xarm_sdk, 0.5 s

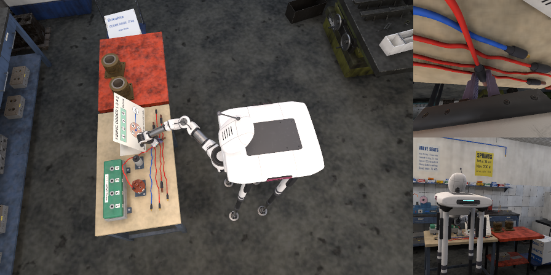R 671 -357 25, -43 -24 -87, 53 -85 -2, 18. Base. Camera 352 579 2018, -2 -42 -91, -99 12 -3
arm.set_servo_cartesian([671.0, -356.6, 24.9, -178.5, 29.6, 32.6])
arm.set_gripper_position(141)
base.move(0.0, 0.0, 0.0)

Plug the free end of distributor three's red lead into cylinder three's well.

arm.set_servo_cartesian([696.8, -340.8, 111.8, -178.7, 17.1, 30.9])
arm.set_gripper_position(0)
base.move(0.1, 0.0, 0.0)
